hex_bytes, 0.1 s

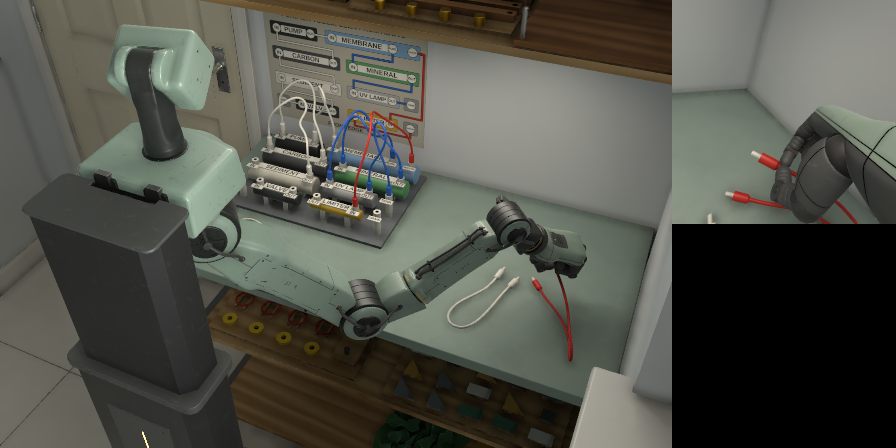R 441 1154 1177, 9 97 23, 99 -10 4, 0, tips 23 45 129, 25 62 130, 8 54 76, -14 52 67. Base. Camera 1249, -3 65 76, 100 4 0

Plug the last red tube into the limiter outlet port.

81581B75C7CB7AB725FFF8008008008037F27FB800800800800800800800800800
